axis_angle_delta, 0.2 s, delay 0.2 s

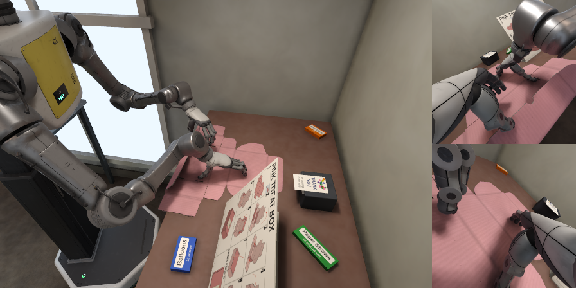R 624 -61 775, 0 0 -100, 100 5 0, 104, tips 6 -40 114, 25 143 112, 7 142 112, -12 143 108. L 541 77 854, -4 -27 -96, -80 59 -14, 70, tips 12 -10 134, 25 -96 136, 6 -96 135, -11 -96 131. Base. Camera 553 -761 1551, 5 76 -65, 100 -8 -1

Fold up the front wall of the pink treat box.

right position: -0.2 0.0 0.8; rotation: 0.18 0.70 0.69 0.8; thumb: 0.0 0.2 0.2; index: 0.0 -0.4 0.3; middle: 0.1 -0.6 0.5; ring: 0.0 -0.1 0.2
left position: 1.4 0.6 3.5; rotation: 0.12 -0.22 0.97 2.1; gripper: 6.5; thumb: 0.0 -0.4 -0.1; index: 0.0 0.2 0.0; middle: 0.0 0.2 0.0; ring: 0.0 0.2 0.0
base: 0.0 0.0 0.0
